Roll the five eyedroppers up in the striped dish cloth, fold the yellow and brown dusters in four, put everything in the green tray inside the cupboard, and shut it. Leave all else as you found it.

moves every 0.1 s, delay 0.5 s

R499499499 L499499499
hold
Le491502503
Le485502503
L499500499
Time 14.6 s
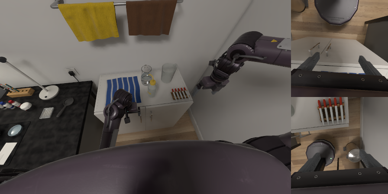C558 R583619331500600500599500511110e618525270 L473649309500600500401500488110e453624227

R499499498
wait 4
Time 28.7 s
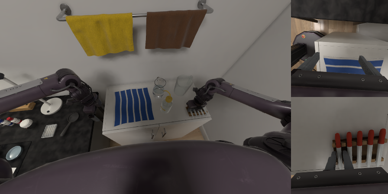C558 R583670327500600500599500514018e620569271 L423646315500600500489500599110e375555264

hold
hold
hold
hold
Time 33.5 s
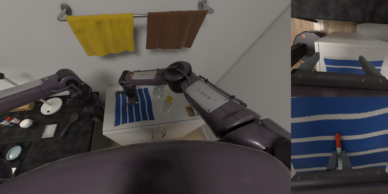C558 R473673344500600500484500599013e529566311 L424647315500600500489500599110e376555264

hold
hold
R503499498
hold
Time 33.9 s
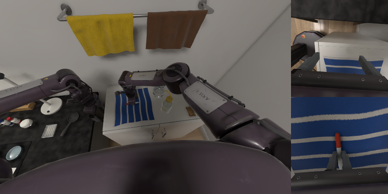C558 R473673345500600500484500599013e529566311 L424647315500600500489500599110e376555264

hold
hold
R501499499500500500505
hold
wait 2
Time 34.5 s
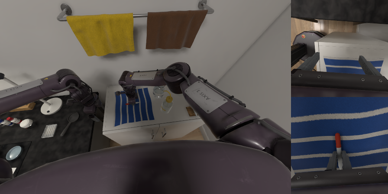C558 R473673344500600500484500599013e529566311 L424647315500600500489500599110e376555264

hold
hold
hold
hold
R502491499
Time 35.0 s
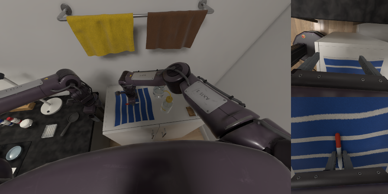C558 R473673345500600500484500599018e529566311 L424647315500600500489500599110e376555264

R502484499
R502481498
R503481496500502500500
R508480489500505500500
R515479480500507500500
R523480471500509500500
R528482466500510500500
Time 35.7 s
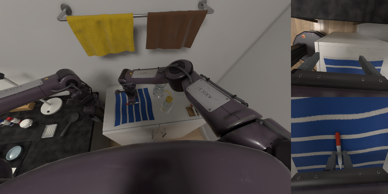C558 R473669345500600500484500599018e530564312 L424647315500600500489500599110e376555264

R530486463500511500500
R530489463499511500500
R530491463499511500500
R531492462500511500500e531497498
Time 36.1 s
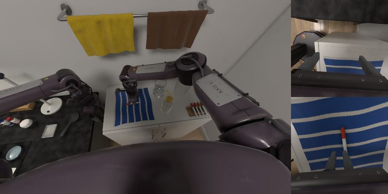C558 R478660338500600500492500600018e539559315 L424647315501600500489500599110e376555264

R533493463500511500500
R535493465499511500500
R537494468499511500500e530490493
R540495472499512500500e532485491
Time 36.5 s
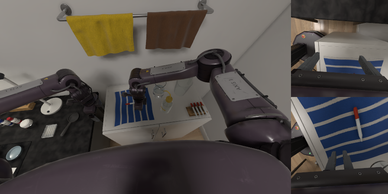C558 R490655323499600500509500600018e556557317 L424647315500600500489500599110e376555264

R541495481500514500500
R542496489500515499500
R543497496499515499500
R543498499499516500500
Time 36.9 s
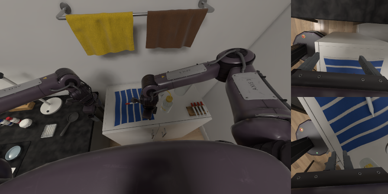C558 R505651307499600500526500596018e572555315 L424646315500600500489500599110e375555264

R543498500500517500500
R543498501500517500500e541496466
R543498502500516500500e537494464
R541499504500516500500e532498461
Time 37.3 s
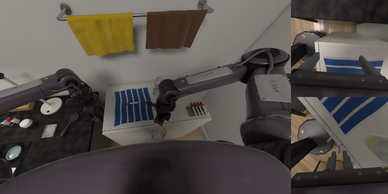C558 R523649301500600501546500589018e588552309 L423646315500600500489500599110e375555264

R539500507500516499500e526504464
R537502510500517499500e519503469
R535504513500517500500e514501473
R534504516500517500500
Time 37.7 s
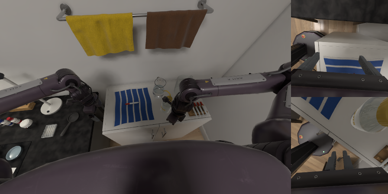C558 R541649301499600500568500574018e607551295 L423646315500600500489500599110e375555264

R533505517500516499500
R532506519500516499500
R532509521501514500500
R532512522501512500500
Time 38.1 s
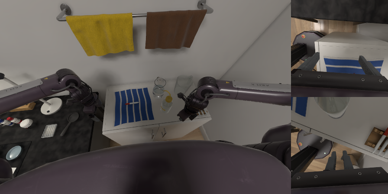C558 R558649305500600500584500554018e619551279 L423646315500600500489500599110e375555264

R530515522500510500500
R526517522500507500500
R521516519501505500500
R516514516501504499500
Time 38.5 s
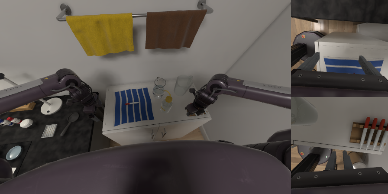C558 R573652314500600500595500532018e623551270 L423646315500600500489500599110e375555264

R511511511500504499500
R507508507
R504503503
R501500501
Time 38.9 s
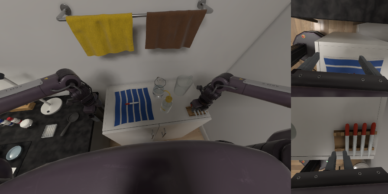C558 R586659324500600500598500519018e623552270 L423646315500600500489500599110e375555264

hold
hold
hold
hold
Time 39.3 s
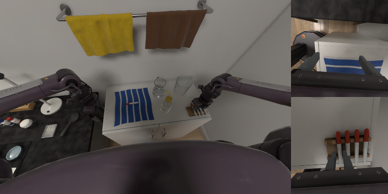C558 R590664328500600500599500514018e621554274 L423646315500600500489500599110e375555264

R499499499
R498499499
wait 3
R499504499
R500508499
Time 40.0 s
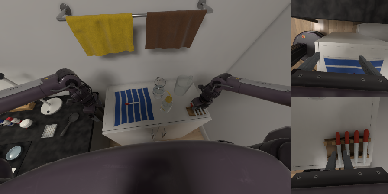C558 R590664329500600500599500514018e621554274 L423646315500600500489500599110e375555264

R500509499e496501508
R500508499e496499508
R500507499
R500506499
R499503499
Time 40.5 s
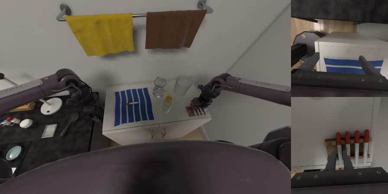C558 R590665329500600500599500514018e621554275 L423646315500600500489500599110e375555264

hold
hold
R500499499500501500497
hold
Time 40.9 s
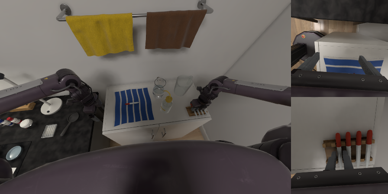C558 R590669329500600500599500514018e620554277 L423646315500600500489500599110e375555264

hold
hold
hold
R500500499500500500497
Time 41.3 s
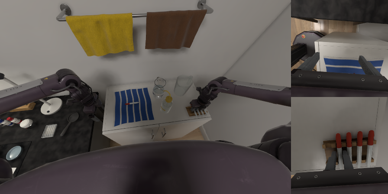C558 R590670329500600500599500514018e620555278 L423646315500600500489500599110e375555264

hold
R500499499501500500497
hold
hold
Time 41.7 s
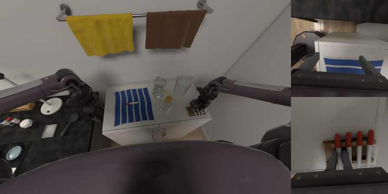C558 R590670329500600500599500514015e620555278 L423646315500600500489500599110e375555264

hold
hold
R500490499
R499480498500499500500
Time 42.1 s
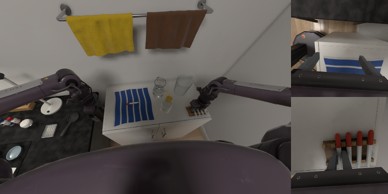C558 R590670329500600501599500514013e620555277 L423646315500600500489500599110e375555264

R496475494500497500500
R491474488500495500500
R481475481500493500500
R472479474500491500500
R466483472500490500500
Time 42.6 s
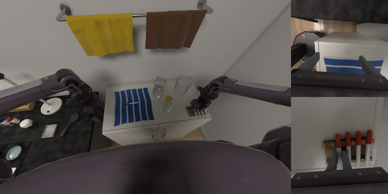C558 R590667328500600501599500514013e620554276 L423646315500600500489500599110e375555264

R464487472499490500500
R465490474499487500500
R466492477500485500500
R465493478500484500500e490497521
